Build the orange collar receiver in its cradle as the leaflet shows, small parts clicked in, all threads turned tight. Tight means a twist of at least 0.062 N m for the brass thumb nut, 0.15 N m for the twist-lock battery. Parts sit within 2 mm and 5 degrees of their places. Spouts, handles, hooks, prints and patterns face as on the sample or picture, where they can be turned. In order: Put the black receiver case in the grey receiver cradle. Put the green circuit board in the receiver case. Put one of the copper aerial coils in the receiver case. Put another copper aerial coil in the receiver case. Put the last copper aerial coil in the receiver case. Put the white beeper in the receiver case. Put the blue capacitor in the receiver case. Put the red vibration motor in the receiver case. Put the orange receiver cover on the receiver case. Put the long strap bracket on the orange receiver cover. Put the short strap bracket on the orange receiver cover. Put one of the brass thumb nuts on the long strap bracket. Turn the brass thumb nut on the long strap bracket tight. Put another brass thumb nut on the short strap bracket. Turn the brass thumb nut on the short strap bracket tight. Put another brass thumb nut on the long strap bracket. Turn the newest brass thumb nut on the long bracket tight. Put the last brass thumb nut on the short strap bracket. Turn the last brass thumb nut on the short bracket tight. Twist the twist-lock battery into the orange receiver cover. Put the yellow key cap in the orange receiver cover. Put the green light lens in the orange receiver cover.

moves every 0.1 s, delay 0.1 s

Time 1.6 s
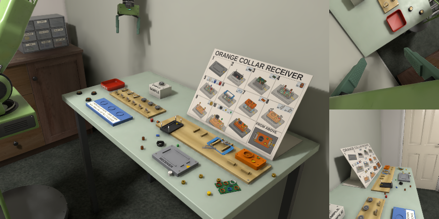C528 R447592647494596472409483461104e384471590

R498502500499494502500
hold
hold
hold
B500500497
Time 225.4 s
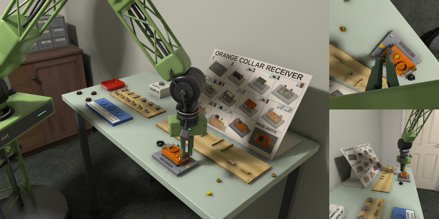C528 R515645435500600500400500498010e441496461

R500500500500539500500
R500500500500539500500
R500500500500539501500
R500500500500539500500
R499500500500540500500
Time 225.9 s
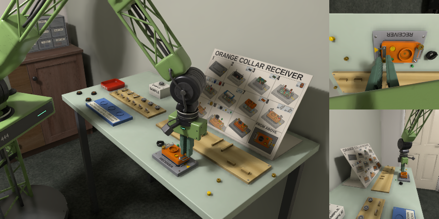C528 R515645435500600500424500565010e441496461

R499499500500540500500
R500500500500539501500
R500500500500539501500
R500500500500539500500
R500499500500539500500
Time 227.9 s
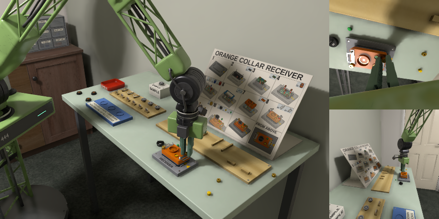C528 R515645435500600500587500451010e441496462

R500500500500540500500
R500500500500540500500
R500500500500539500500
R500500500500539500500
R500499500500539500500
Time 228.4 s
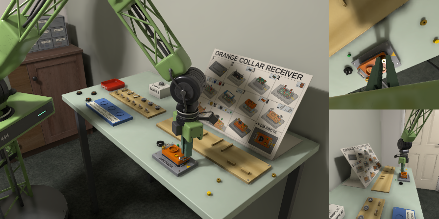C528 R515645435500600500532500405010e441497461

R500499500500539500500
R500500500500531500500
R500500500500515500500
hold
hold
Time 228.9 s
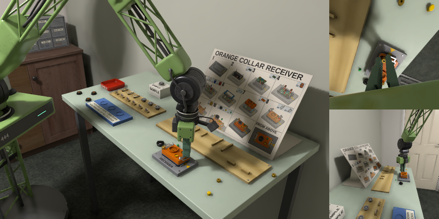C528 R515645435500600500482500402010e441497461

R500500500500500500510
R500500500500500500505
hold
hold
R500499500500498500500
R500496500500489500500
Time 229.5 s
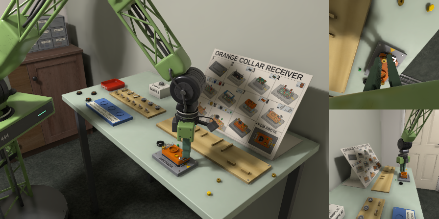C528 R515645435500600500482500402015e441496461

R500494500500478500500
R500495500500468500500
R500498500500462500500
R499500500500460500500
R499501500500460500500
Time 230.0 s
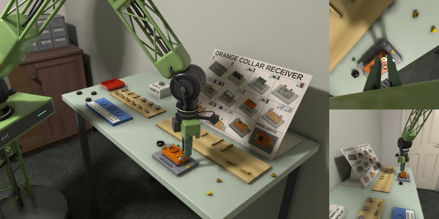C528 R515643435500600500527500404015e440495462

R500500500500459500500
R500500500500459500500
R500500500500459500500
R500500500500459500500
R500500500500460500500
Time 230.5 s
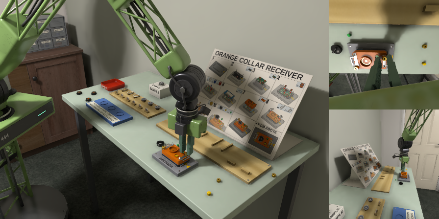C528 R514643435500600500586500449015e440495462

R500500500500460500500
R500500500500459500500
R500500500500459500500
R500500500500459500500
R500500500500459500500
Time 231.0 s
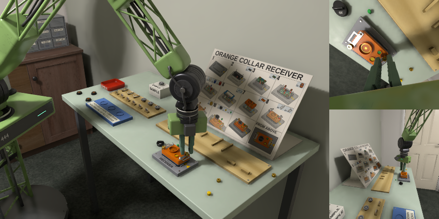C528 R514643435500600500598500522015e440495462

R500500500500460500500
R500500500500460500500
R500500500500459500500
R500500500500459500500
R500500500499459500500
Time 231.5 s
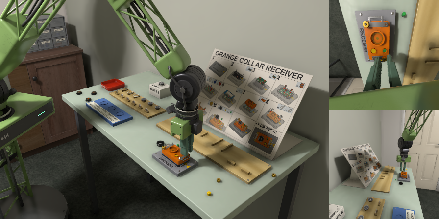C528 R514643435500600500555500583015e440495462

R500500500499459500500
R500500501500459500500
R500500500500460500500
R500500500500460500500
R500500500500459500500
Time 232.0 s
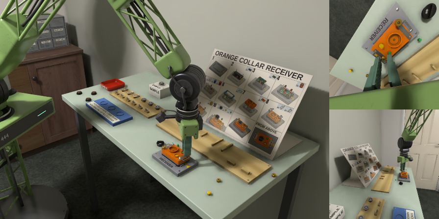C528 R514643435500600500482500598015e440495462

R500500500500459500500
R500500500500459500500
R500500500500459500500
R500500500500460500500
R500500500500460500500
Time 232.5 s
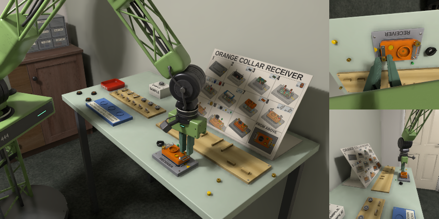C528 R514643435500600500419500559015e440495462

R500500500500459500500
R500500500500459500500
R500500500500459500500
R500500500500459500500
R500500500500459500500
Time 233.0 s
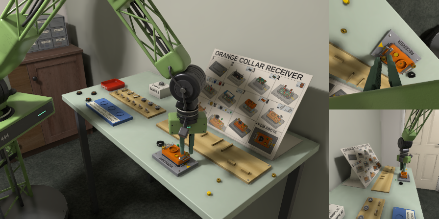C528 R514643435500600500401500487015e440495462

R500500500500460500500
R500500500500461500500
R500503500500465500500
R500506500500472500500
R500505500500484500500
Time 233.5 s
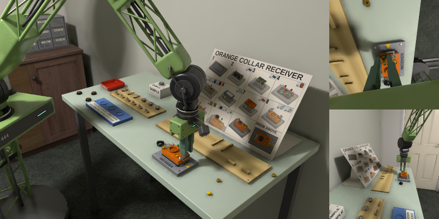C528 R514643435500600500435500424015e440496462

hold
hold
hold
R500500500500500500484
hold
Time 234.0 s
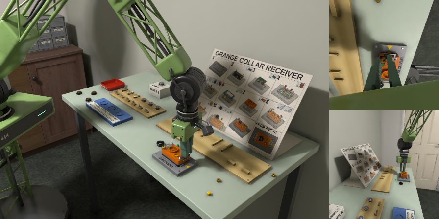C528 R514645435500600500446500416015e441496461

hold
hold
R500500500500503500500
R500500500500516500500
R500500500500531500500
